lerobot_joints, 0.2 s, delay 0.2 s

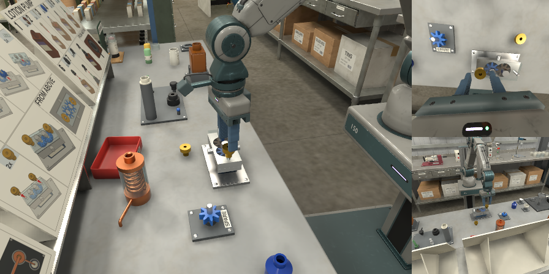R joints -15 31 -9 97 5 54 171, 579 73 916, -1 -1 -100, 22 -97 1, 42. Torso joints 461. Base. Camera 681 594 1296, -8 -81 -57, -99 13 -4
{"j1.pos": -14.8, "j2.pos": 30.6, "j3.pos": -9.0, "j4.pos": 96.7, "j5.pos": 5.2, "j6.pos": 53.8, "j7.pos": 170.9, "grip.pos": 38, "t1.pos": 460.9, "forward.pos": 0.0, "left.pos": 0.0, "turn_left.pos": 0.0}

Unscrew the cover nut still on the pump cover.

{"j1.pos": -15.4, "j2.pos": 31.2, "j3.pos": -9.7, "j4.pos": 98.5, "j5.pos": 6.0, "j6.pos": 50.7, "j7.pos": 158.4, "grip.pos": 38, "t1.pos": 461.8, "forward.pos": 0.0, "left.pos": 0.0, "turn_left.pos": 0.0}
